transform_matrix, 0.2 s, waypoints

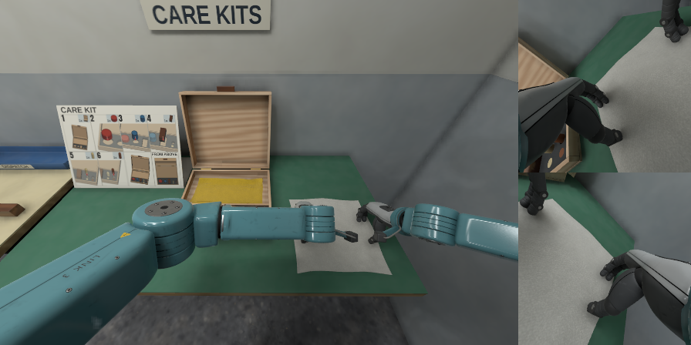R 472 -333 815, 1 0 -100, 100 -2 1, 58, tips 15 10 124, 24 82 125, 6 83 125. L 475 -133 815, 1 0 -100, -100 2 -1, 60, tips 15 -8 124, 24 -83 125, 6 -85 125. Base. Head 0 43. Camera 163 0 1336, 74 0 -68, 0 -100 0
right matrix: 0.021 1.000 0.007 0.472 1.000 -0.021 0.000 -0.333 0.000 0.007 -1.000 0.815; gripper: 0.058; thumb: 0.015 0.010 0.124; index: 0.024 0.082 0.125; middle: 0.006 0.083 0.125
left matrix: -0.023 -1.000 0.006 0.475 -1.000 0.023 0.000 -0.133 0.000 -0.006 -1.000 0.815; gripper: 0.060; thumb: 0.015 -0.008 0.124; index: 0.024 -0.083 0.125; middle: 0.006 -0.085 0.125
base: 0.000 0.000 0.000
head: -0.002 0.744

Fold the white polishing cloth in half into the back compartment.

right matrix: 0.018 1.000 0.000 0.475 1.000 -0.018 0.003 -0.333 0.003 0.000 -1.000 0.812; gripper: 0.040; thumb: 0.015 0.014 0.124; index: 0.024 0.077 0.125; middle: 0.006 0.078 0.125
left matrix: -0.023 -1.000 -0.003 0.478 -1.000 0.023 0.000 -0.132 0.000 0.003 -1.000 0.811; gripper: 0.043; thumb: 0.015 -0.009 0.124; index: 0.024 -0.078 0.125; middle: 0.006 -0.079 0.125
head: -0.003 0.743
